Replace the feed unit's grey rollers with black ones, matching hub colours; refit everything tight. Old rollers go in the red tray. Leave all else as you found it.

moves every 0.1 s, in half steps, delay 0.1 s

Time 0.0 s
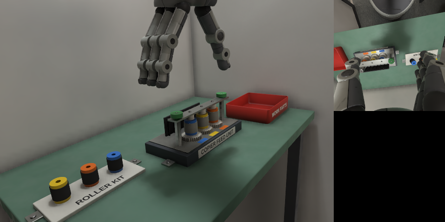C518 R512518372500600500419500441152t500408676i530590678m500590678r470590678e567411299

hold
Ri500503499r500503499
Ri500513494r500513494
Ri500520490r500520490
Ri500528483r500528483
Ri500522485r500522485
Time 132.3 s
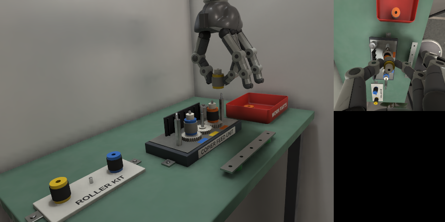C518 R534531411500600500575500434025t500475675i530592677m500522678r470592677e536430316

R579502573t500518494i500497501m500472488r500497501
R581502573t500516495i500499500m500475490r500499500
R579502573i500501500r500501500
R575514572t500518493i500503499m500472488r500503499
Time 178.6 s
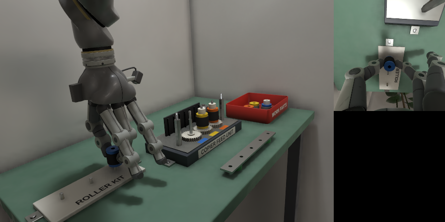C518 R469555367500600500575500434025t500475675i530604672m500523677r470604672e508444286

R521408512t500514496m500479493
R545414525t500516495i500497502m500477491
R566434535t500517494i500497501m500473489r500498501
R583462543t500518493m500472488
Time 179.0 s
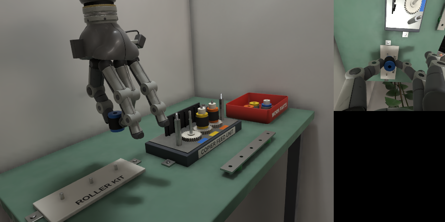C518 R474536369500600500575500434026t500475675i530600674m500524678r470596676e515436285

R590484546i500499500
R594494549i500497501
R592498550
R586502544
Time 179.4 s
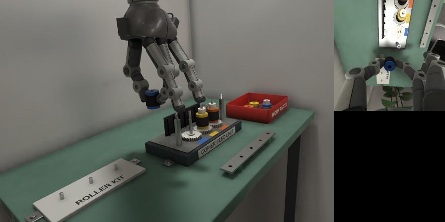C518 R494531380500600500575500434025t500475675i530597675m500524678r470595676e523430291

R575508540
R549520525
R523526511t500516494m500474489r500499500
R506518503t500518493m500472488
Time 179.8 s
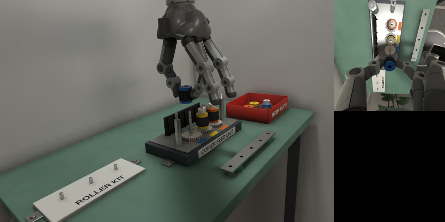C518 R510533388500600499575500434025t500475675i530595676m500524678r470595676e526429297

Rt500513496i500498501m500479492
Rt500507498m500487496r500499500
hold
R500500500i500500499r500501500
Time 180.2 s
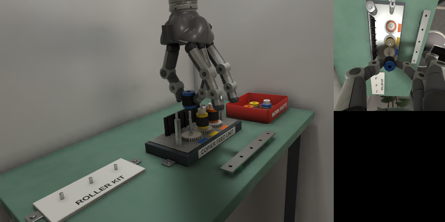C518 R511536388500600500575500434026t500475676i530594677m500524678r470593677e526430298

R500506500i500501500
R500514502
R500520502
R500526500
